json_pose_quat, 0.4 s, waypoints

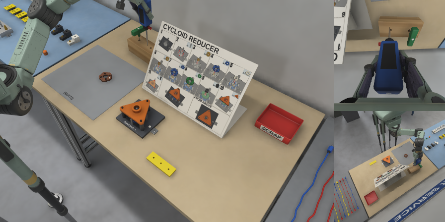R 824 -104 253, 44 -4 -90, 7 100 -1, 42. Base. Camera 127 -839 831, 47 43 -77, 66 -76 -2
{"arm": {"position": [0.824, -0.104, 0.253], "rotation": [0.227, 0.033, 0.973, -0.013], "gripper": 0.042}, "base": [0.000, 0.000, 0.000]}

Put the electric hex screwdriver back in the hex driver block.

{"arm": {"position": [0.845, -0.102, 0.236], "rotation": [0.234, 0.023, 0.972, -0.008], "gripper": 0.032}}
